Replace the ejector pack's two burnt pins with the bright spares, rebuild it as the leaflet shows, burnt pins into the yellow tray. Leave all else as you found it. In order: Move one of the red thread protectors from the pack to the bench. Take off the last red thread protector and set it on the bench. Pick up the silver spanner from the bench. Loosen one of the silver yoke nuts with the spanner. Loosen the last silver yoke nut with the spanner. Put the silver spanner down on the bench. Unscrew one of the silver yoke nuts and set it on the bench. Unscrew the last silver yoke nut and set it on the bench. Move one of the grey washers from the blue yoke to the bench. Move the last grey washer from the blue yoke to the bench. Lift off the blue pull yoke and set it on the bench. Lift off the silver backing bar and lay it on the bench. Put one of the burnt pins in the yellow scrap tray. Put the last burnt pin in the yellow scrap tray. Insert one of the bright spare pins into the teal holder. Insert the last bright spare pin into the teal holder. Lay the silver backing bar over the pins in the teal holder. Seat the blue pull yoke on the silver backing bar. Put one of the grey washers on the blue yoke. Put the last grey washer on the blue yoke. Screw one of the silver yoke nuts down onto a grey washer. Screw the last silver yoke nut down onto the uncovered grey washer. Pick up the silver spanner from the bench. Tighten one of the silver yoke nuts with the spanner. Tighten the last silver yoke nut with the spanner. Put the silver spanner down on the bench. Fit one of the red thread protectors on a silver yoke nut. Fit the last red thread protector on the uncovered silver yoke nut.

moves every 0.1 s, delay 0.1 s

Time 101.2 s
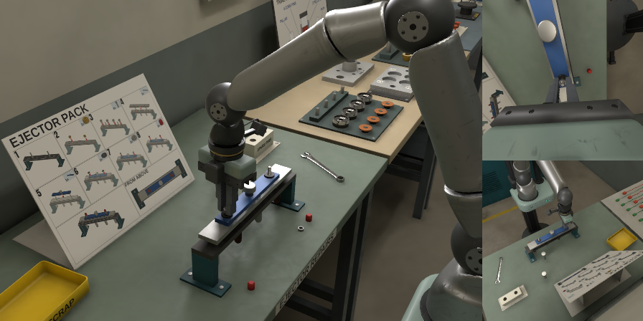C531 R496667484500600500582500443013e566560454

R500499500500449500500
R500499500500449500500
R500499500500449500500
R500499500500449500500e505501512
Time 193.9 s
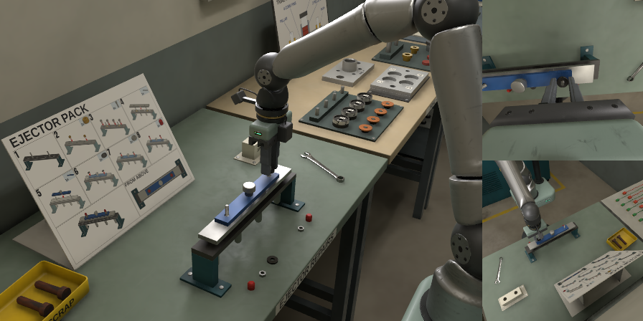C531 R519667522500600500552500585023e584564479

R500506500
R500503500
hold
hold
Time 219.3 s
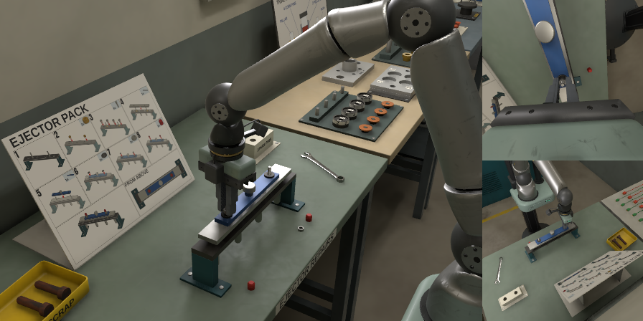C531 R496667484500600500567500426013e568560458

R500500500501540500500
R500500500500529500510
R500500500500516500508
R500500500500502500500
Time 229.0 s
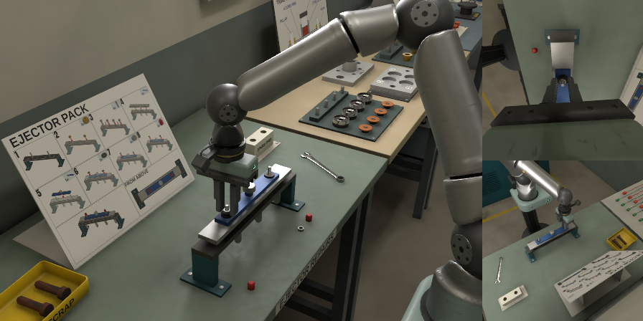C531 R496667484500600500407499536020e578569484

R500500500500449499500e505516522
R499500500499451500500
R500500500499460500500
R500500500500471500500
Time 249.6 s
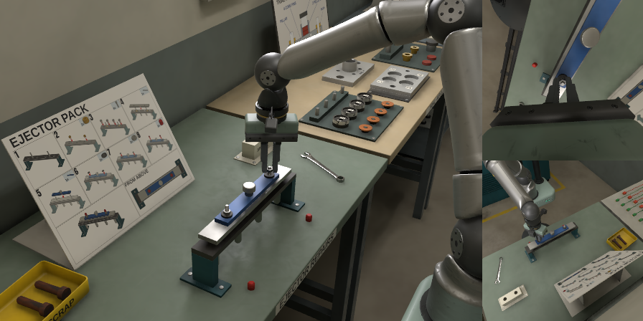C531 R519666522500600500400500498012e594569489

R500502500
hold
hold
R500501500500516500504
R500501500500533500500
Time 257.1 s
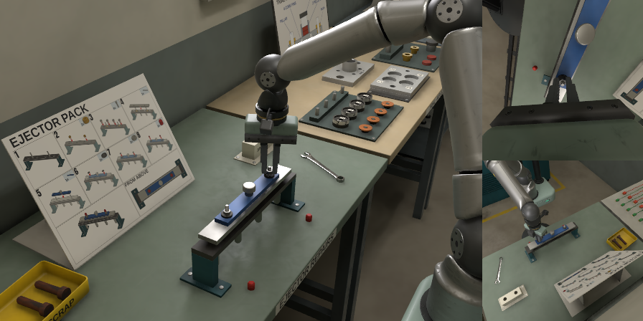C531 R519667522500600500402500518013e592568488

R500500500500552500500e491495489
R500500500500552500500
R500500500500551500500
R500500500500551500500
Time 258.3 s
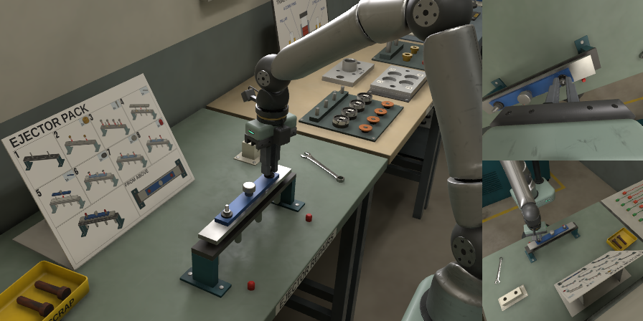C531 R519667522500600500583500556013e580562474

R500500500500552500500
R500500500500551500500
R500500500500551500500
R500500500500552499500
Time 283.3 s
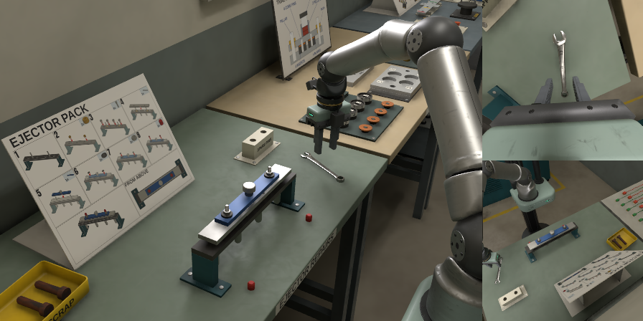C531 R559686581500600500586500552030e592586507

R500527500
R500525500
R500517500
R500510500
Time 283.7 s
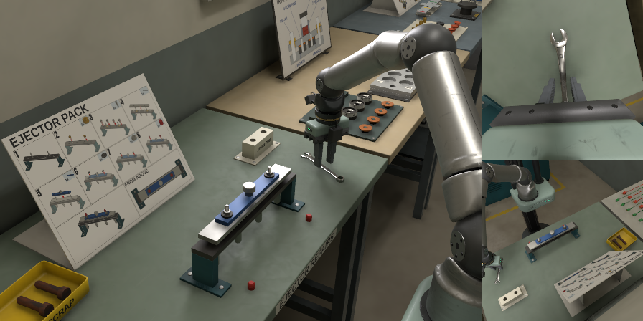C531 R559696581500600500586500552030e591591510

R500507500
R500504501
hold
R500500500
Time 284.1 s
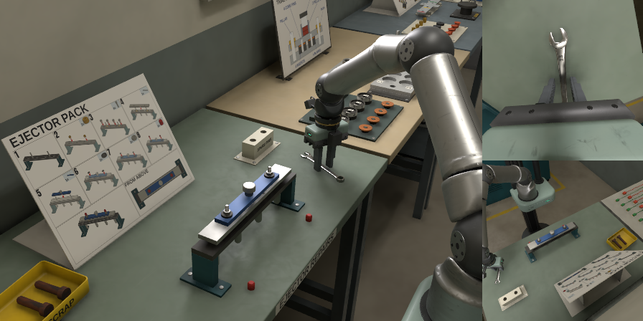C531 R559699581500600500586500552030e591592511

R500500500500500500470
hold
hold
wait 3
R500494499
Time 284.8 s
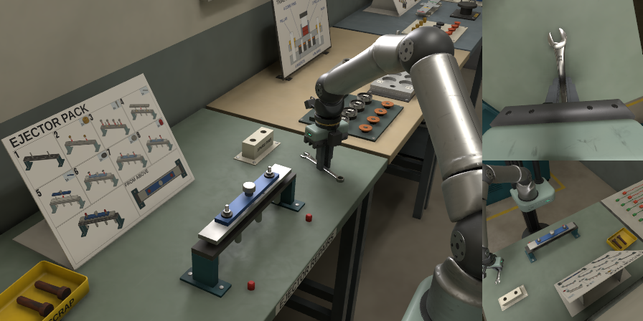C531 R559699581500600500586500552013e591592511

R500488498
R498482493500499500500
R496478485500498500500
R494473474500495500500
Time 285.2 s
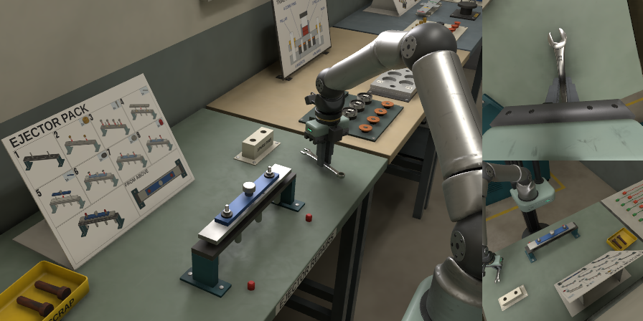C531 R559694579500600500585500552013e591589509

R492471465499493500500
R490471461499492500500e506469472
R490472460500492500500
R490473459500492500500
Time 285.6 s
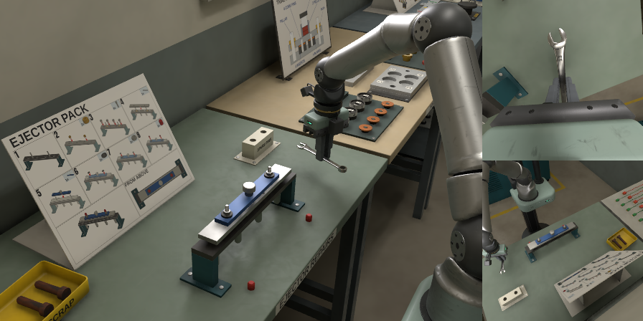C531 R555682565500600500580500560013e593576498

R489475458499492500500
R489476458499492500500
R490477457499492500500
R489479456499492500500
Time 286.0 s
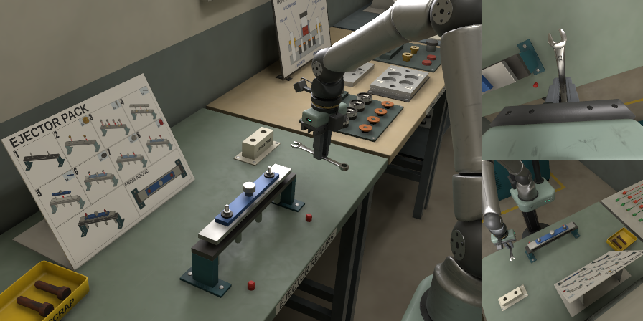C531 R551671547500600500572500569013e594564483

R489480456500492500500
R489482456500491500500
R488486455499490500500
R489494458499492500500
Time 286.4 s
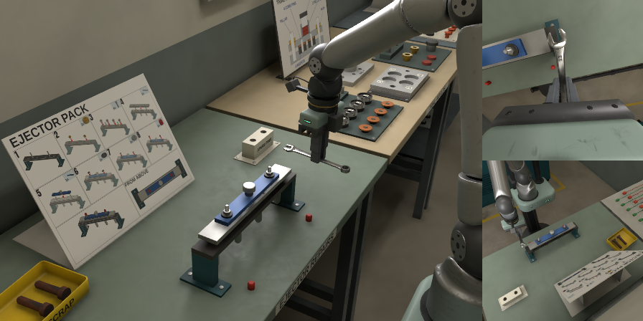C531 R546662527500600501562500578013e594556467

R491501462500494500500
R494510474500496500500
R496516486499497500500
R498515495
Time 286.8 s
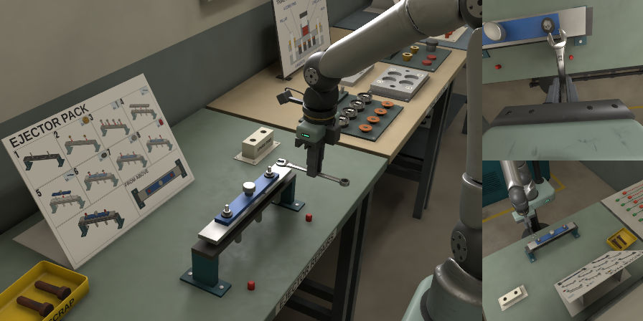C531 R542662511500600501554499584013e594553457

R499509498500500500500
R500504499
R500503500
hold
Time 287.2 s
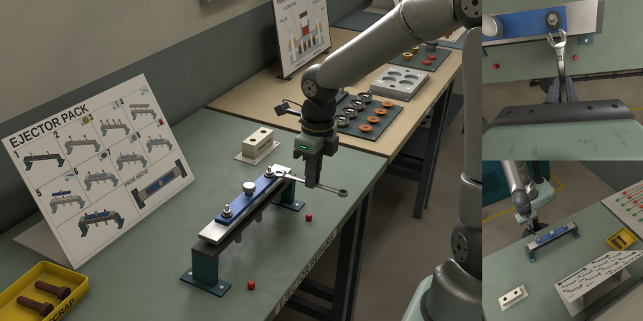C531 R542667510500600500553500585013e593554459

hold
hold
R498499501
R496500502
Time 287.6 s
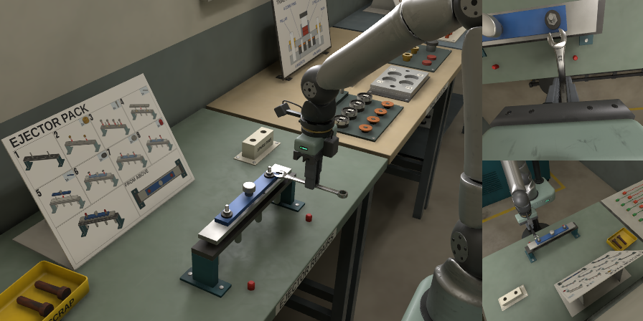C531 R541667510500600500553500585013e593554460

R494500502
R493500502
R493500502
R493500502
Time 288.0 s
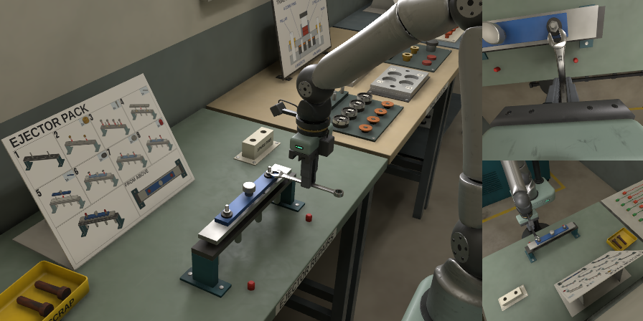C531 R539668511501600500554500584013e592555461

R491499502
R490500503
R496500501
R498499499500500500500
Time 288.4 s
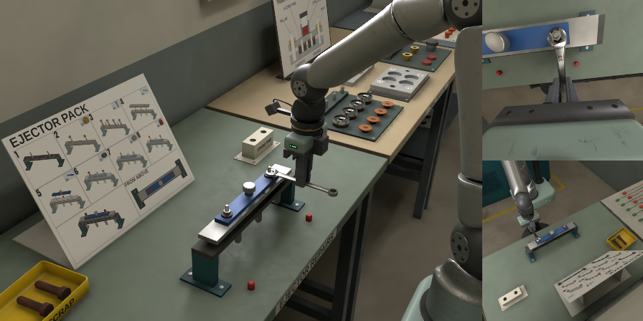C531 R537668512500600500554500584013e591555463

R498500497500503500500
R497500495500506500500
R496500493499510500500
R494500492499512500500
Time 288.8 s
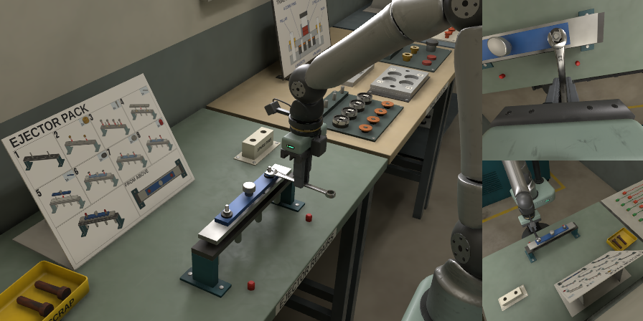C531 R536667511501600501560499580013e590555462

R493500491499514501500e500500499
R492500491499514501500
R492500492499514500500
R491499492499514500500
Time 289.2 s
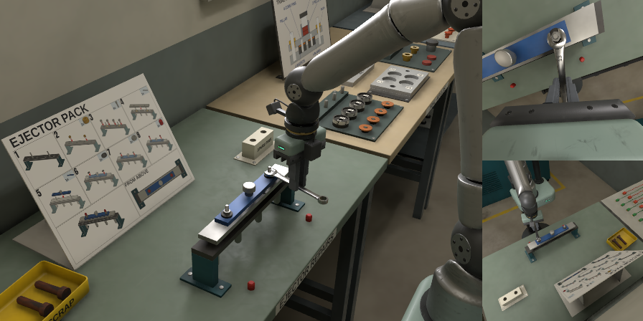C531 R533668508500600501575499566013e590555462

R491499492499514501500
R490500493500514501500
R490500493500514501500
R490499494499514501500
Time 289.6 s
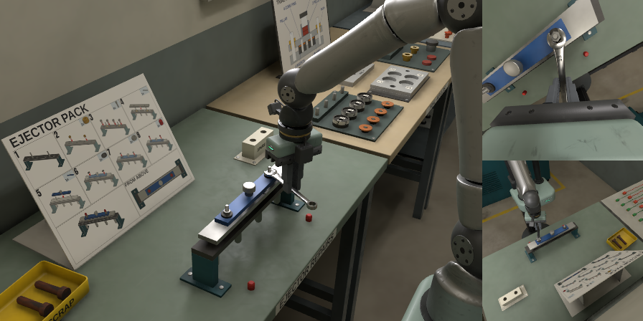C531 R530668505501600501587499549013e588555461

R491499495499512501500
R492499496500509501500
R497499498500502501500
R501499499499496501500
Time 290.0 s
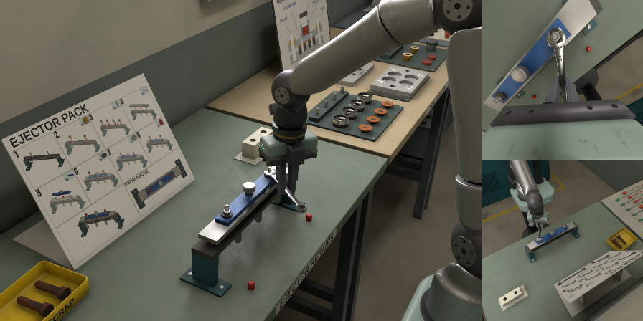C531 R527668504501600500593499536013e586556461

R503500497
R505500493
R507500489500499500500
R508499488
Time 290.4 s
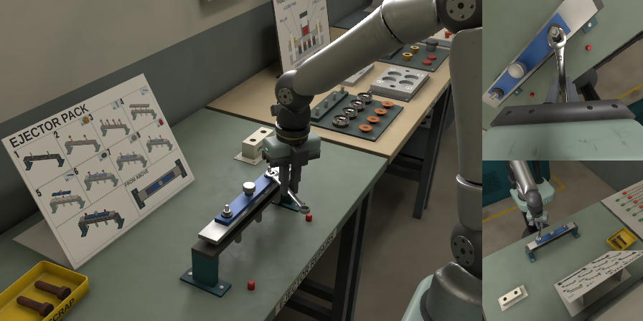C531 R529668502500600500592500539013e587555460

R505500492
hold
hold
hold
R500497500
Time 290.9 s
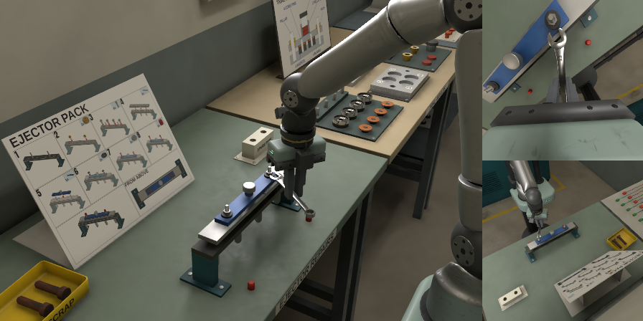C531 R531668499500600500592500540013e589554457

R500494499
R496489492500499500500
R491484484500498500500
R484482472500497500500
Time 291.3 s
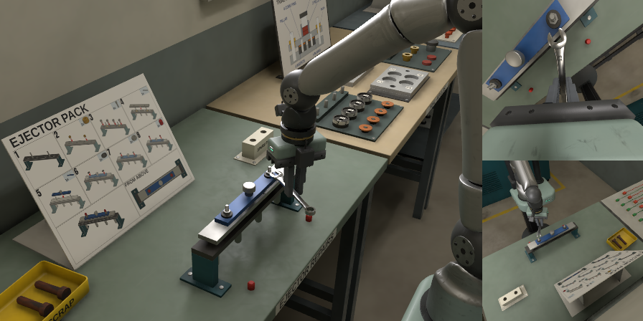C531 R530665498500600500592500540013e589553455

R479484462500496500500
R477488458500495500500
R476492457500495500500
R476496458500496500500
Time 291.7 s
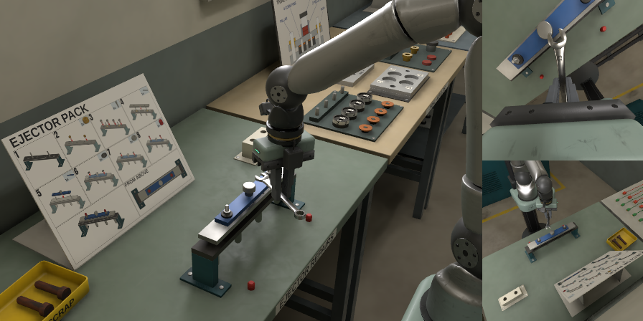C531 R522658483500600500589500545013e590552447

R477500460500496500500
R483506468499496500500
R489512478
R494518489
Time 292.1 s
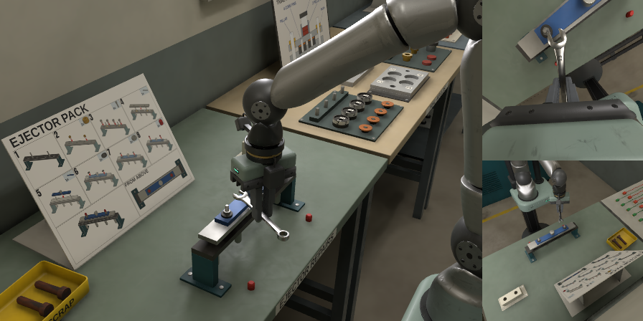C531 R512658466500600500586499551013e586552446

R498520497e491504513
R500515500
R500509501
R500505500
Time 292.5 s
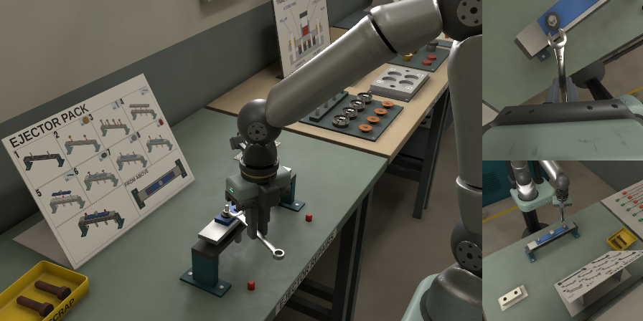C531 R511666463500600500586500551013e582554450

R500503501
hold
hold
hold
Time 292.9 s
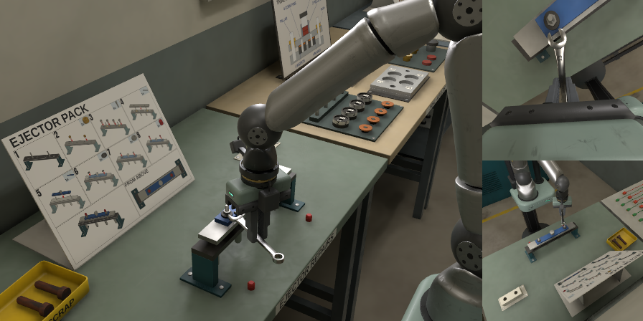C531 R511668463500600500586500551013e581554451

R498499501
R497500503
R496500504
R495500505
R495500505
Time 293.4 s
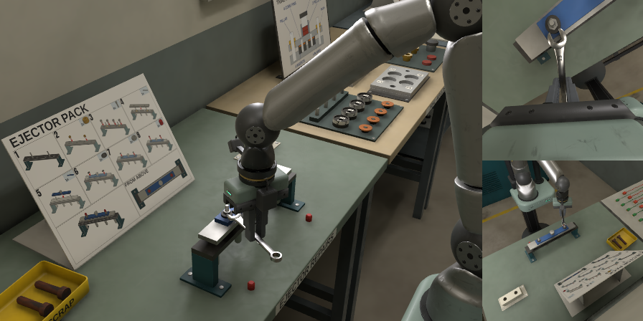C531 R509667464500600500586500551013e581555452

R494499505
R495499503
R496500502
R497500502
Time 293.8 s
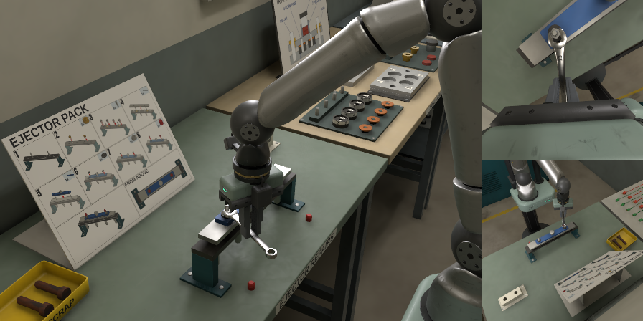C531 R507667466500600500586500551013e579555454

R498500501
R497500499500503501500
R495500497500507500500
R493500496500510500500
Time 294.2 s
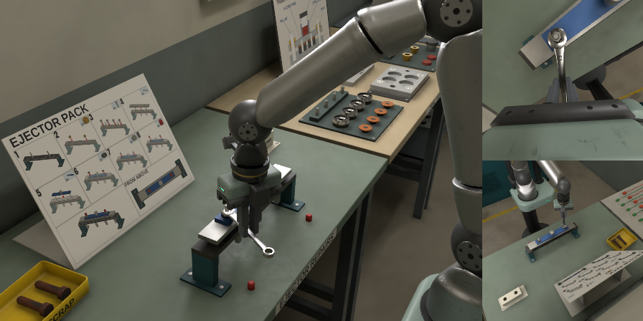C531 R506667467500600500587500549013e578556455

R492500496500512500500
R490500495500513501500
R489500496500514501500
R489499496499514501500
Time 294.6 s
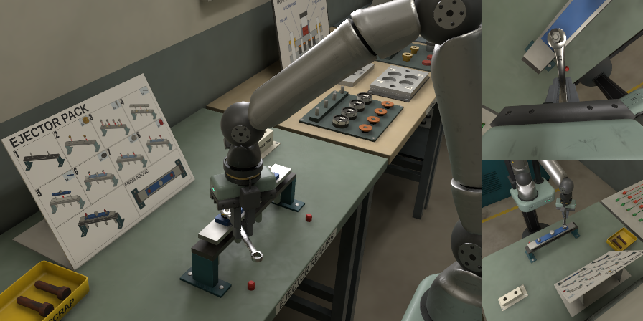C531 R503668465501600501594499533013e576556455

R489499497499513501500
R489500497500514501500
R488500498500514501500
R488500498500514501500
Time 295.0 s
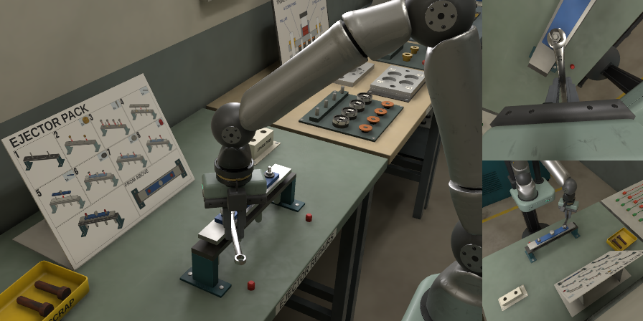C531 R499668464501600500599499512013e573558455

R488499499500514501500
R489499499500512501500
R491499500500509501500
R496499499499502501500
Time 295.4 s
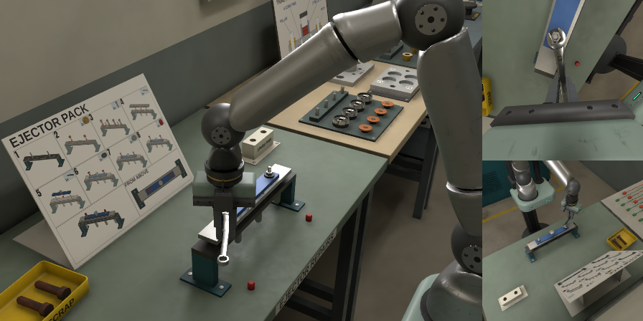C531 R495668464501600500600499493013e569559455

R500500498499496501500
R502500495500496501500
R502500492
R502499487
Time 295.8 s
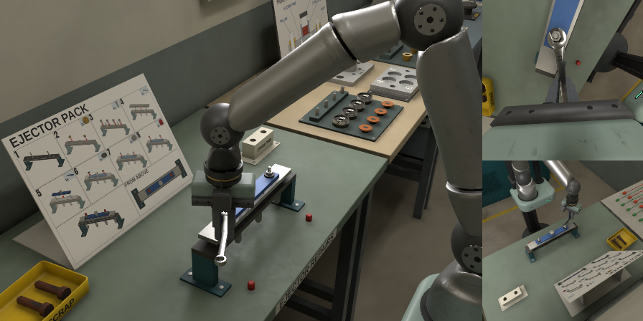C531 R495668464501600500600499493013e570559454

R502499487
R501500491
hold
hold
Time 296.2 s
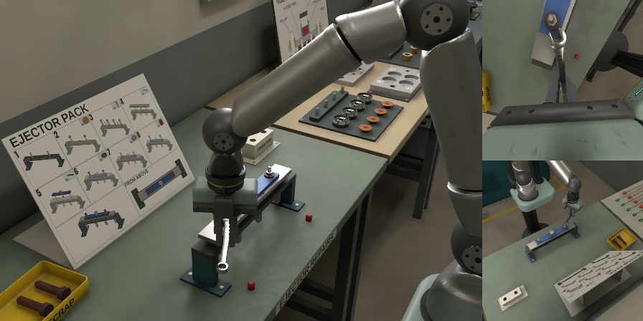C531 R496667458500600500600500494013e570558452

hold
hold
R500498500
R500494500
R500486500
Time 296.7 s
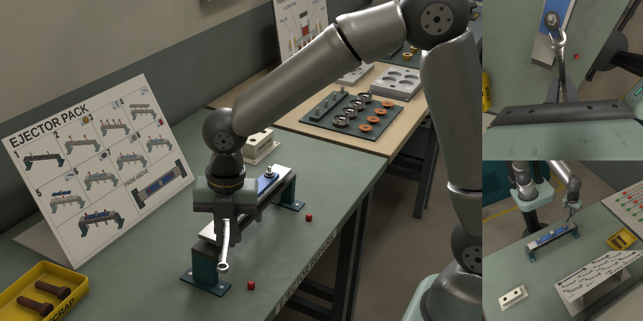C531 R496667459500600500600500494013e571558452

R501479502
R507480510500499500500
R513486519500498500500
R523493529500497500500
